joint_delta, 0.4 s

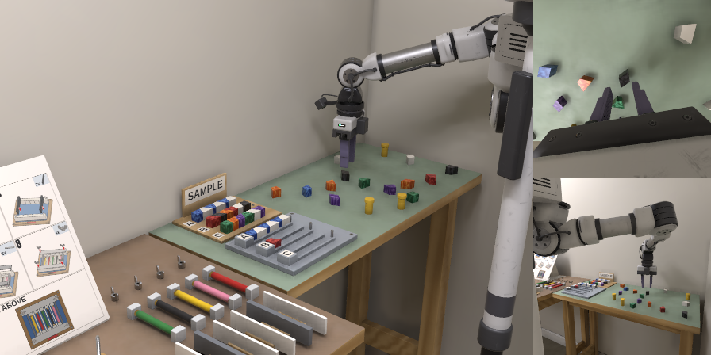R joints 52 101 -107 100 -81 72 15, 754 -39 56, 0 0 -100, 51 -86 0, 35. Torso joints 626. Base. Camera -589 1162 701, 76 -54 -36, -57 -82 1

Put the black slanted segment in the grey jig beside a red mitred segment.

R501498496496496497500500 B500500500
